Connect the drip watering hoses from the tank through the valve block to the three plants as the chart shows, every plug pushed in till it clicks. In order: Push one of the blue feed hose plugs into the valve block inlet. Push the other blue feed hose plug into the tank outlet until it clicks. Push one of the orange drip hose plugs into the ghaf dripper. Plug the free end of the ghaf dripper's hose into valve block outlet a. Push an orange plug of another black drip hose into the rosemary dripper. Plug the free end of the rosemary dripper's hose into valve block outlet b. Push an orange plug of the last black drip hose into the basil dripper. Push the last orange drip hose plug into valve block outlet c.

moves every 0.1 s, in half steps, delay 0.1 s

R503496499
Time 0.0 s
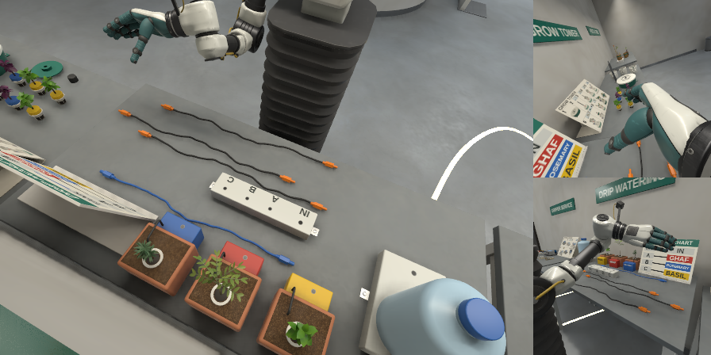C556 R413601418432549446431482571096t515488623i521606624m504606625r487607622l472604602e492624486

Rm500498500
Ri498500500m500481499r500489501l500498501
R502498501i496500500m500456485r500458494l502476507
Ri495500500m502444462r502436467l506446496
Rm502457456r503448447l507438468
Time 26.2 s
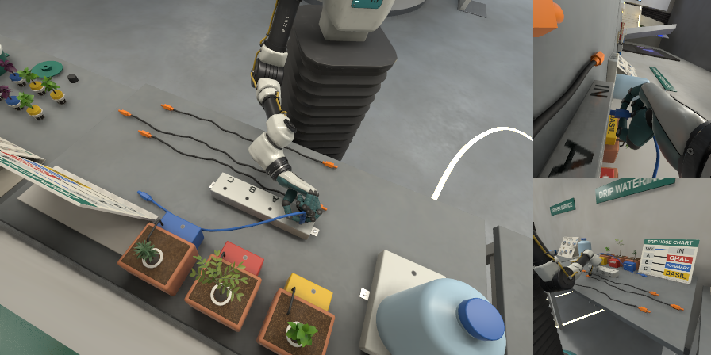C556 R535654321500542409596476489002t514534606i521558607m507545563r490543556l478542551e510634446

hold
R501510504t506521487i502480487
R500514506t507524484i503478484
R500514506i503477484
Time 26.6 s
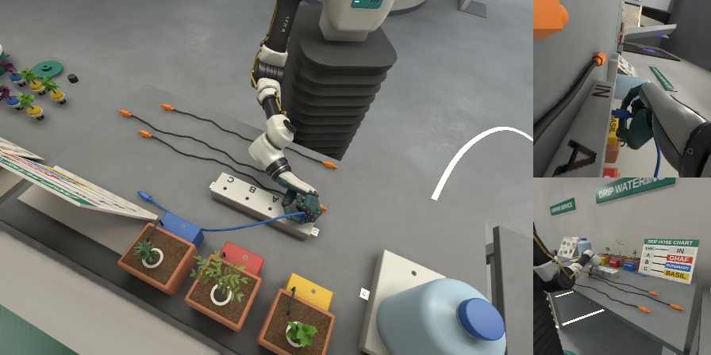C556 R535655321500543410596476489002t514534606i520557607m507545563r490543556l478542551e510634446

R501516504
R501518504t508524484
R501520504
R500520506
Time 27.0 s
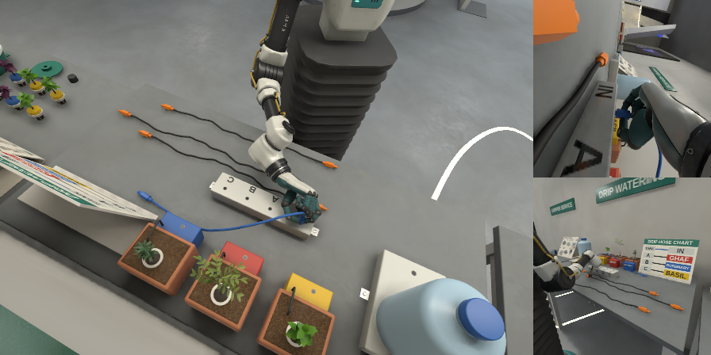C556 R535655321500542409596476489001t513535606i519558607m507545563r490543556l478542551e510634446

R499522504
hold
R498522506502498501500
hold
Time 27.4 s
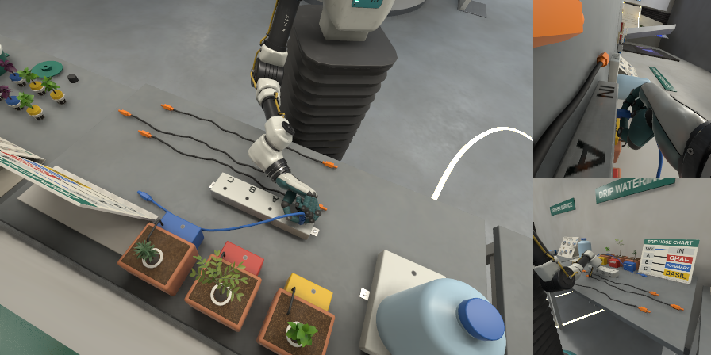C556 R535656321500542409596475489001t512535606i519558607m507545563r490543556l478542551e510634445

R499514504
R499514504502500501500
hold
R501514504
R503506505503500503500t507517490i503484490m500500502r500499502l500499501
R503498503503500505500t505503498i500498497m500498507r500496504l501498505
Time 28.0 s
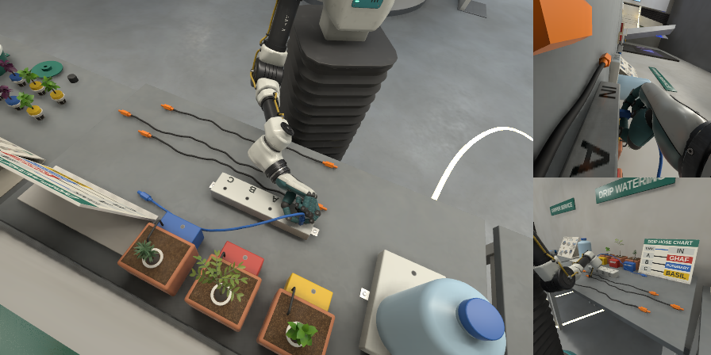C556 R535657321500542409596475489001t512535606i519558607m507545563r490543556l478542551e510634446

R503496503t504492501i498509500m500499507r500498508l500499506
R503494505t504489502i498511500m500500506r500499508l501498507
R503490509t504488502i499510500m500500506r500500507
R506490515t501495500i499505501m500500505r500500504
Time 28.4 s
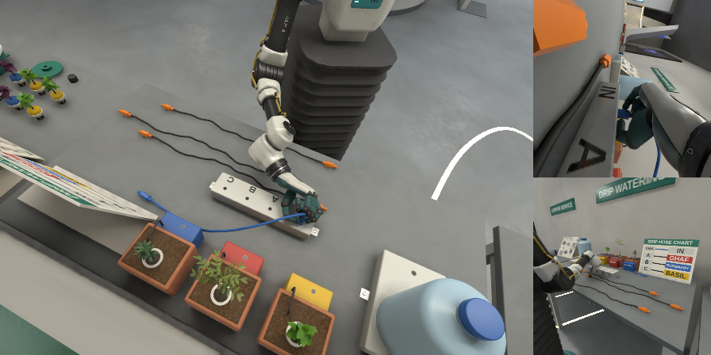C556 R535656322500543410597477489013t516527607i517567607m507544570r490540564l479539558e511635446

R506490527t500500499i500500501l500500501
R507486536
R506478544r500500499
R503474547502502501500
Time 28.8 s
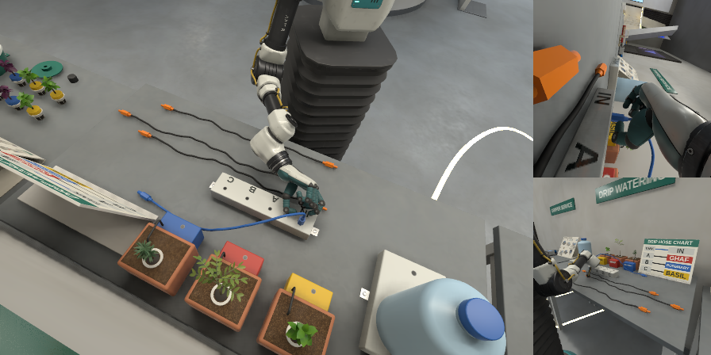C556 R536654328500543410597477489016t517525607i517569608m506543575r490540567l479539560e510635451

R482478541508510503500
R460484531516518503500
R435486531524528504500
R417486536530538506500
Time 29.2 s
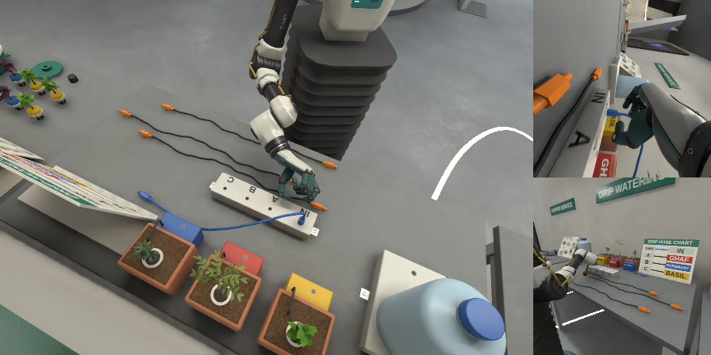C556 R530651336491550414596480479016t517525607i517569608m506543575r490540566l479539560e508636459

R407484539534542507500
R405484538534544505500
R402486535534544505500
R400490528534544507500
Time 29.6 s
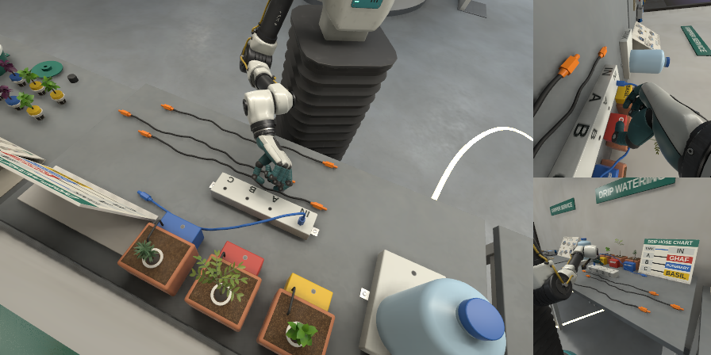C556 R509649345466568435585492448016t517525607i517569608m506543575r490540566l479539560e500634464

R398492521531544508500
R396496516525546508500
R398500510512548508500
R397504506499550510500
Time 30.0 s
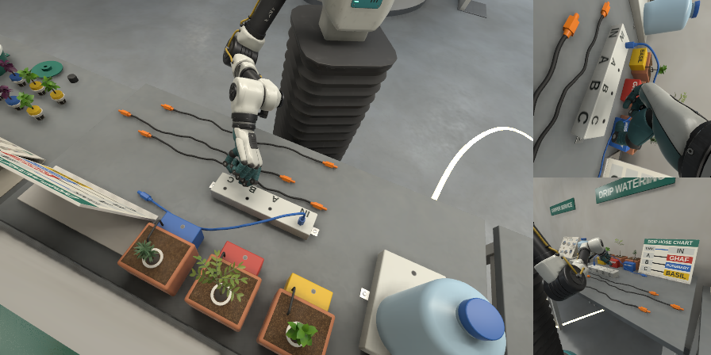C556 R486648350446576463564508424016t517525607i517569608m506543575r490540566l479539560e487628461

R396508501493552515500
R394510496491554516500
R393512492491552514500
R390512489491552514500
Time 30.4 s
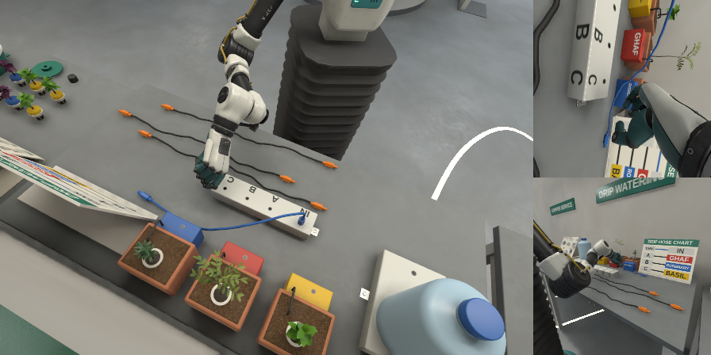C556 R466650350432570481535508407016t517525607i517569608m506543575r490540566l479539560e484625459

R389514486491554514500
R395516486491550514500
R411520489492542512500
R431526492494532511500
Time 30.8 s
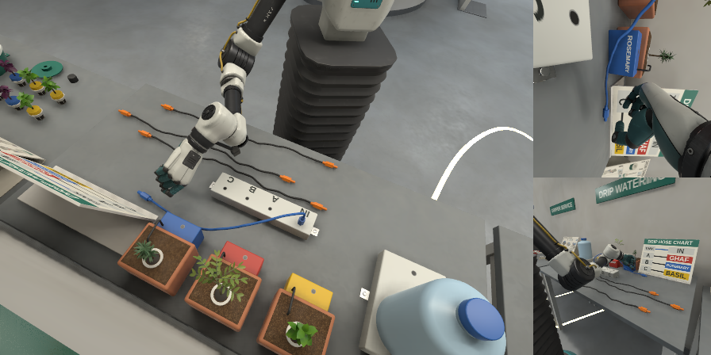C556 R440653348422563506494502400016t517525607i517569608m506543575r490540566l479539560e485625449

R461530496498516506500
R487530500499506502500
R499520502
hold
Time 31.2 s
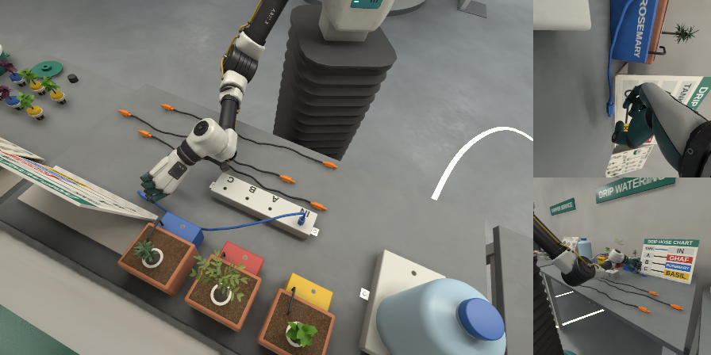C556 R432659347422561514483500402016t517525607i517569608m506543575r490540566l479539560e488625443

hold
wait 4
Ri502495502
hold
Ri502495502
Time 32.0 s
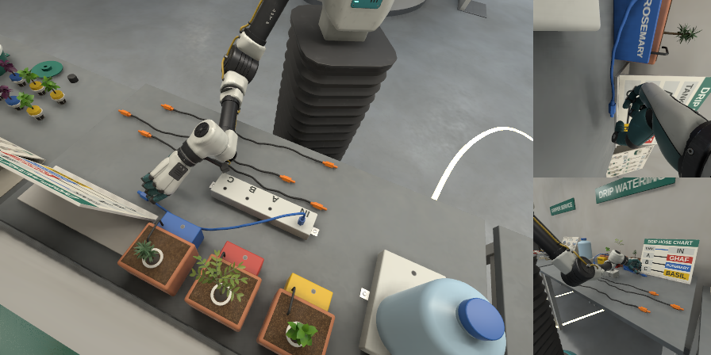C556 R433660348422560514483500402015t517525607i517568609m506543575r490540566l479539560e488625443

Ri502497502
hold
Ri501500502
Ri500501503
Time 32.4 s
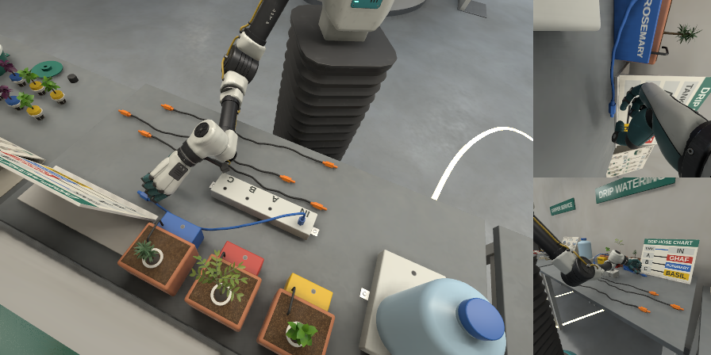C556 R433660348422560514483500402013t517525607i520563611m506543575r490540566l479539560e488625443

Ri500502503
Ri500502503
Ri500503503
hold
Ri500503502
Rt499492503i496511497
R500496500499500497500t498487505i496514495
R498496499498500493500
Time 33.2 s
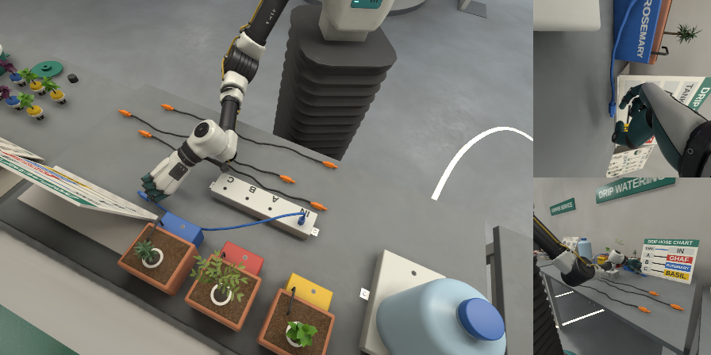C556 R433660348422560514483500402017t517524607i520569617m506543575r490540566l479539560e488625443

R496496499497500489500i497506497
R494496498497500484500t500498500
R495494496497500484500
R497494497498500487500
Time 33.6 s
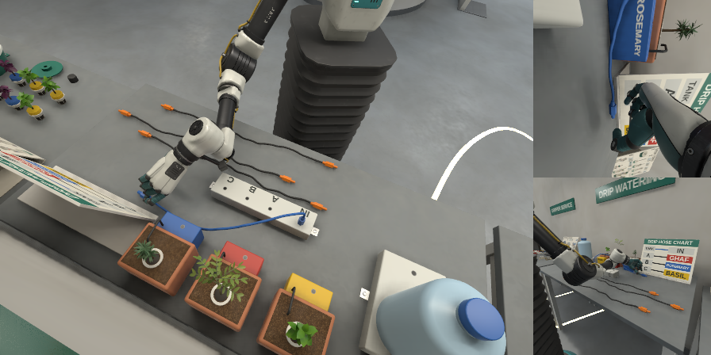C556 R432660347425565513483500402034t515513611i516581612m506543575r490540566l479539560e486624443

R500496500499500491500
R500496500
hold
hold
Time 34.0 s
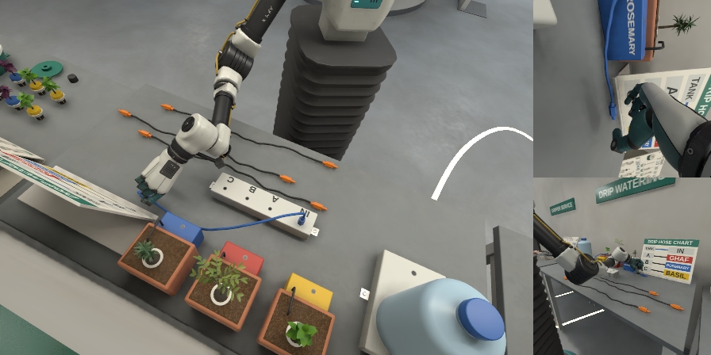C556 R431660346431572512483500402035t515512611i515581612m506543575r490540566l479539560e484622442

hold
R497500503498484499500
R491504503498470499500
R485506506498456499500
R484506505496448499500
